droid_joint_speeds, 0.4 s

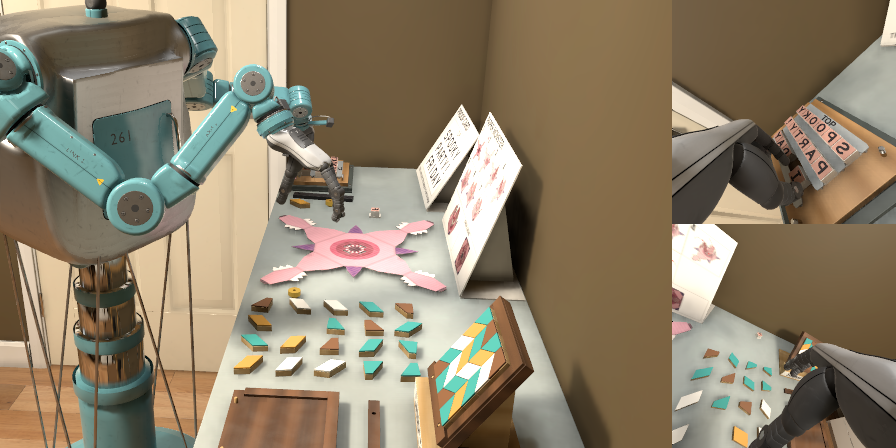R joints 47 -16 -41 98 -10 -112 39, 478 51 257, 0 0 -100, 100 0 0, 96, tips 15 -12 123, 21 106 124, 4 106 125. L joints -47 37 59 85 24 -73 80, 10 761 64, 0 0 -100, 50 -87 0, 16, tips 15 -25 124, 15 -68 125, 7 -44 67. Torso joints 363. Base. Camera 1149 -996 733, -47 80 -38, 86 52 3

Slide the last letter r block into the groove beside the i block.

[0.00, 0.00, 0.00, 0.00, 0.00, 0.00, 0.00, 0.00, 0.000, 0.000, 0.000, 0.000, 0.000, 0.000, 0.000, 0.000, 0.000, -0.05, 0.00, 0.09, 0.09, 0.04, -0.09, -0.03, 0.82, 0.000, 0.000, 0.000, 0.000, -0.002, 0.000, -0.002, 0.001, 0.008, 0.000, 0.000, 0.000, 0.000]
